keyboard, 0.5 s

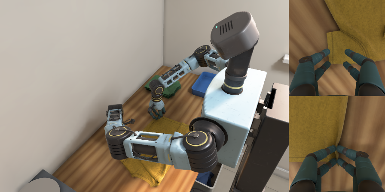R 36 960 979, 0 100 0, -86 0 50, 0, tips 19 -9 128, 19 6 127, -19 7 127, -19 -7 128. L -166 944 780, 0 100 0, 43 0 -90, 34, tips 18 26 131, 19 -24 131, -19 -24 132, -19 24 131. Base. Camera 987, -3 63 77, 100 4 0

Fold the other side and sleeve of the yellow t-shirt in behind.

L> a2 s5 z12
